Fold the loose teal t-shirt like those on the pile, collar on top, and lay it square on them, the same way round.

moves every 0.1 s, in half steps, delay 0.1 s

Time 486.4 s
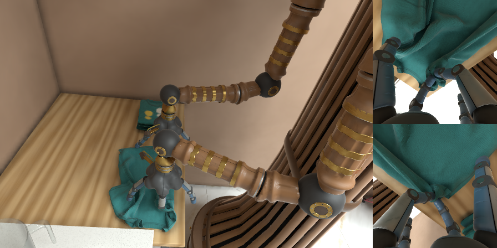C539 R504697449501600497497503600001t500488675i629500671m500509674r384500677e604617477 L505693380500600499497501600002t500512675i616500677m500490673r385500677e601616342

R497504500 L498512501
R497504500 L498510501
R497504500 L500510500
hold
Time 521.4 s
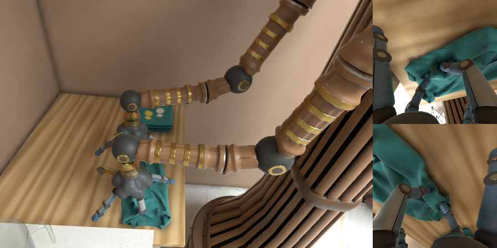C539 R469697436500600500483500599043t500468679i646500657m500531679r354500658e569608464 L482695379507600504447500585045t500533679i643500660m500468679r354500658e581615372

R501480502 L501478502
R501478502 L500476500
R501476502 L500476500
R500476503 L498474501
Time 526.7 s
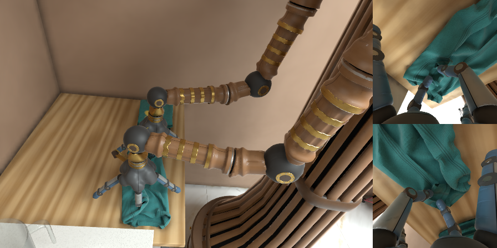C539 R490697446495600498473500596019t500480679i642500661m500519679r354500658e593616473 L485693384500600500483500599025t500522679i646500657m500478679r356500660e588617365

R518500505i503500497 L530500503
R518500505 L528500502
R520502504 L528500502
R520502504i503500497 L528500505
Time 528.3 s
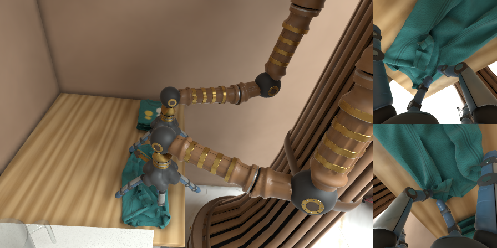C539 R501697449495600498473500596019t500480679i643500661m500519679r354500658e605617477 L503693385500600500483500599025t500522679i646500657m500478679r356500660e599616344

R507494502i503500497 L511492501e503500495
R504494502 L510492502e505500496
L506494500
R503498500
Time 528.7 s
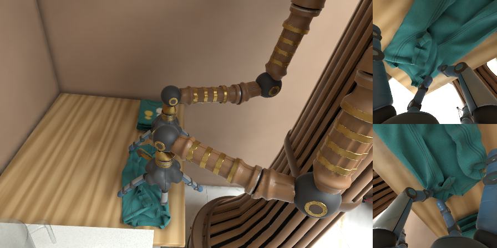C539 R501696449495600498473500596019t500480679i645500658m500519679r354500658e605617477 L505691385500600500483500599025t500522679i646500657m500478679r356500660e599616342

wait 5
R503498500
hold
hold
R501494502 L497496500
R501488502t500499500m500502500 L492492499
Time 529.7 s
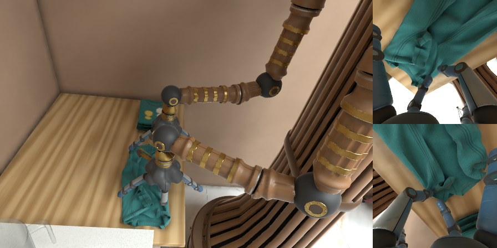C539 R502696449496600498473500596019t500480679i646500658m500519679r354500658e605617477 L505691385501600500483500599025t500522679i646500657m500478679r356500660e599616343

R501484502 L487490498
R503484500t500498500m500502500 L485490498
R503484500 L485490498
R501484502t500498500m500502500 L485490498
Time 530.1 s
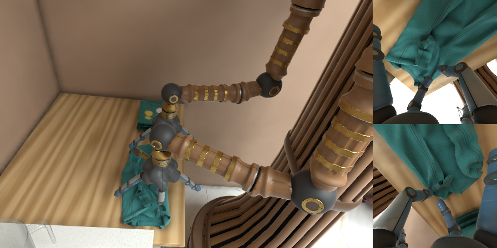C539 R502693449495600498473500596023t500479679i646500658m500521679r354500658e606617478 L501690385501600500483500599025t500522679i646500657m500478679r356500660e597617346

R500484500t500498500m500502500 L482492497
R500486500t500498500m500502500 L482492497
R503488500501500502500t500498500m500502500 L480492499
R503492500500500503500t500498500m500503500 L479494497
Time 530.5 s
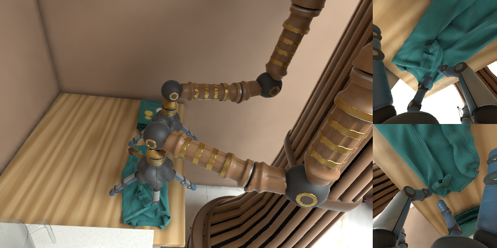C539 R501690449495600499473500596027t500476679i646500658m500523679r354500658e606617478 L497688384501600500483500599025t500522679i646500657m500478679r356500660e595617351

R503496500498498504500t500497500m500503500 L478494496
R501498502495494507500 L478494496500500503500m500501500r498500498
R501498502494492508500t500496500m500504500 L479496497t500499500r496500497
R500498500494494508500t500498500m500503500 L478496496
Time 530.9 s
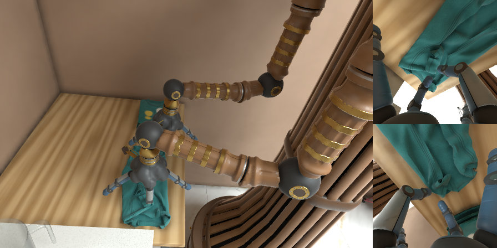C539 R501689449491600496470501595033t500473679i646500658m500526679r354500658e609617479 L492687383500600501483499599025t500522679i646500657m500478679r357500660e592617357

R500500500494494508500t500496500m500504500 L472498495r498500498
R500500500494494508500t500498500 L468500496
R499498498497494508500t500496500m500504500 L465502496
R499498498497494508500t500498500 L465504496
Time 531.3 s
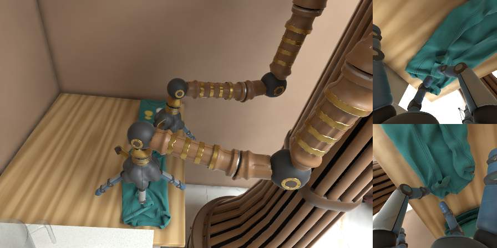C539 R501689449486599492466503594041t500470679i646500658m500530679r354500658e612617480 L485687382500600501483499599023t500522679i646500657m500479679r354500657e587617366

R502500499495494507500t500496500m500504500 L468506496
R502500499495494507500t500498500 L472506495
R500498497495496507500t500497500m500503500 L480508496
R499498498495496507500t500498500m500503500 L489510496
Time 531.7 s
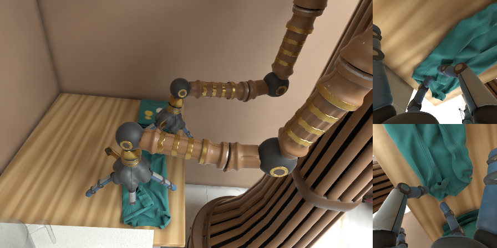C539 R500689448481598488461504592048t500466679i646500658m500534679r354500658e615617481 L478689381500600501483499599023t500521679i646500657m500479679r354500658e581615373

R499500498497496505500t500498500 L497518497
R502500499497496505500 L502522499
Rt500499500 L504524502
L504520502
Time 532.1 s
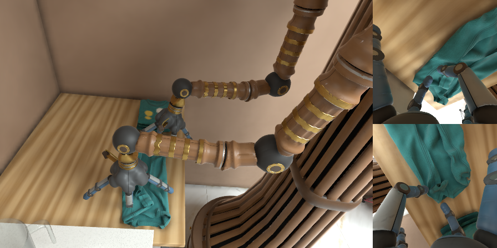C539 R500689448478596485459505591053t500464679i646500658m500536679r354500658e617617482 L477693381500600500483500599023t500521679i646500657m500479679r354500658e581615373

R500498500 L508512501
L510504499
L516498500
L521498500
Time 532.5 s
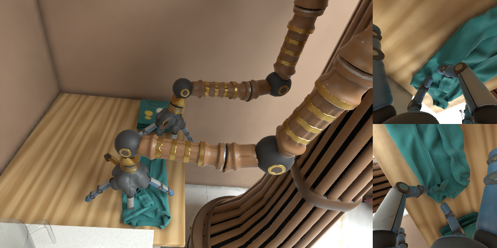C539 R500689448478596485459505591054t500463679i646500658m500536679r354500658e617617482 L478696381500600500483500599023t500521679i646500657m500479679r354500658e582616371

L524498500
L525498502
L530500501
L530500501
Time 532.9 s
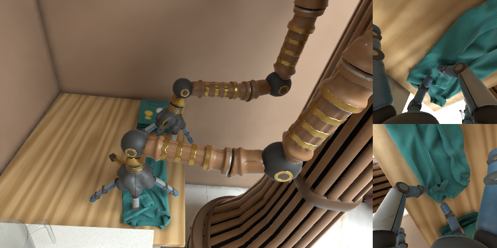C539 R500689448478596485459505591054t500463679i646500658m500536679r354500658e617617482 L483696381499600500483500599023t500521679i646500657m500479679r354500658e587617365

L530500501
L530498501
L528498502
L527498500
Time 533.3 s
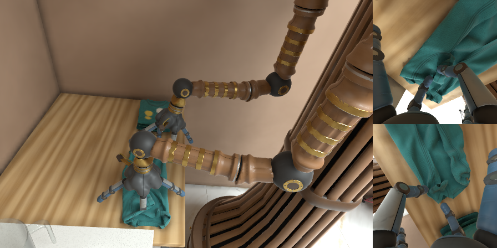C539 R500689448478596485459505591054t500463679i646500658m500536679r354500658e617617482 L489696382499600500483500599023t500521679i646500657m500479679r354500658e592617358

L527500500
L527500500
L527498500e510498470
L527498500e509498468
